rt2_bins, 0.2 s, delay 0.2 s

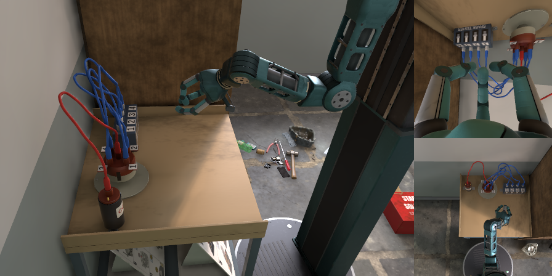R 475 -170 194, 75 -35 -57, 61 69 38, 24, tips 0 -23 152, 20 12 152, 12 -7 130. Base. Camera 659 632 705, -26 -74 -62, -96 29 5

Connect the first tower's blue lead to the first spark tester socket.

0 123 129 129 130 131 129 215 128 128 128 128 128 128 128 128 128 128 128 128
